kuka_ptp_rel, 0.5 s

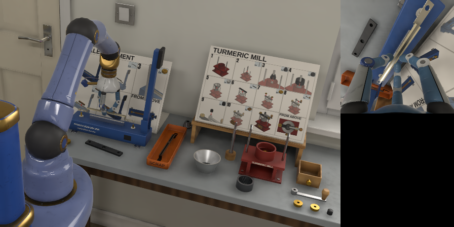R joints -5 42 3 82 -1 59 5, 583 74 99, -5 2 -100, 100 5 -5, 14, tips 0 -18 147, 12 7 146, -10 7 146. Torso joints 494. Base. Camera -833 -613 947, 84 25 -47, 33 -94 9

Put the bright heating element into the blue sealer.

PTP_REL {A1 0.23, A2 0.21, A3 -0.04, A4 0.14, A5 0.01, A6 -0.35, A7 -0.28}
GRIP(10.9)
